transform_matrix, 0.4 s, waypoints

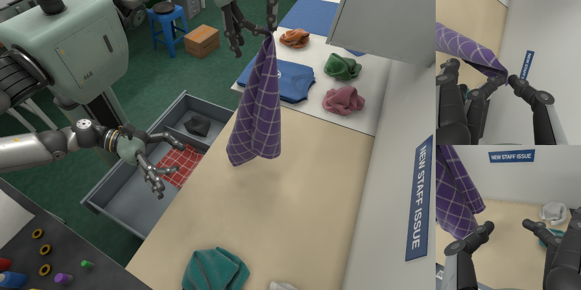R 556 -157 1085, 91 33 -26, 35 -94 0, 45, tips 0 -32 145, 23 101 131, 0 30 146, -23 102 129. L 674 80 1345, 63 22 -74, 73 16 66, 0, tips 0 8 146, 23 -81 144, 0 -8 148, -23 -78 145. Base. Camera 835 -377 1592, -32 49 -81, 86 50 -4
right matrix: 0.246 0.345 0.906 0.556 0.094 -0.939 0.332 -0.157 0.965 0.003 -0.263 1.085; gripper: 0.045; thumb: 0.000 -0.032 0.145; index: 0.023 0.101 0.131; middle: 0.000 0.030 0.146; ring: -0.023 0.102 0.129
left matrix: -0.267 0.730 0.630 0.674 0.962 0.162 0.221 0.080 0.059 0.664 -0.745 1.345; gripper: 0.000; thumb: 0.000 0.008 0.146; index: 0.023 -0.081 0.144; middle: 0.000 -0.008 0.148; ring: -0.023 -0.078 0.145
base: 0.000 0.000 0.000

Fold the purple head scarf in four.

right matrix: 0.244 0.337 0.909 0.556 0.091 -0.941 0.325 -0.157 0.965 0.004 -0.261 1.085; index: 0.023 0.103 0.129; middle: 0.000 0.031 0.146
left matrix: 0.068 0.772 0.632 0.674 0.942 -0.259 0.215 0.080 0.329 0.581 -0.745 1.345; thumb: 0.000 -0.019 0.130; middle: 0.000 0.032 0.121
base: 0.000 0.001 -0.001
